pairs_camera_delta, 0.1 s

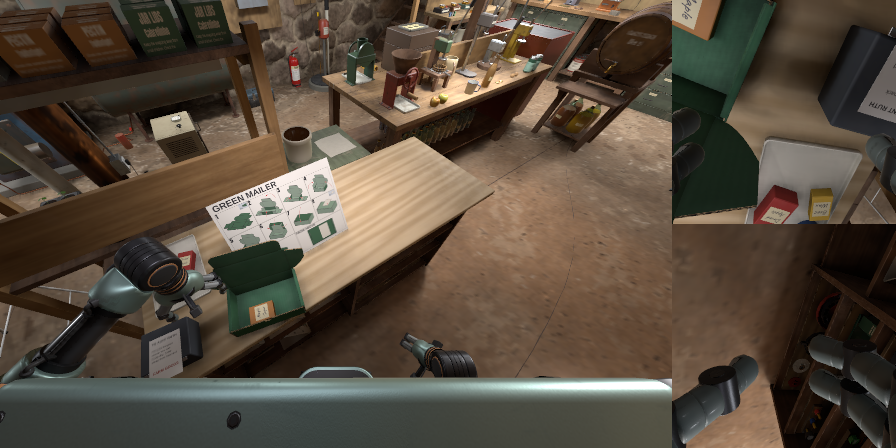R 247 395 709, -3 34 94, -77 -61 19, 30, tips 0 -24 146, 12 23 147, -12 23 147. L -353 198 572, -15 56 82, -72 50 -48, 99, tips 0 59 145, 12 -57 147, -12 -57 147. Base. Head 0 53. Camera 1619, 0 -60 -80

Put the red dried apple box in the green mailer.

R: position x=+0 y=+0 z=+0 rotation rx=+0.0 ry=+0.0 rz=+0.0 thumb thumb_x=+0 thumb_y=+0 thumb_z=+0 index index_x=+0 index_y=-1 index_z=+0 middle middle_x=+0 middle_y=-1 middle_z=+0 | L: position x=-26 y=-17 z=-13 rotation rx=+0.0 ry=-5.7 rz=-4.4 grip=+1 thumb thumb_x=+0 thumb_y=+0 thumb_z=+0 index index_x=+0 index_y=+0 index_z=+0 middle middle_x=+0 middle_y=+0 middle_z=+0 | base forward=+0 left=+0 turn_left=+0.0
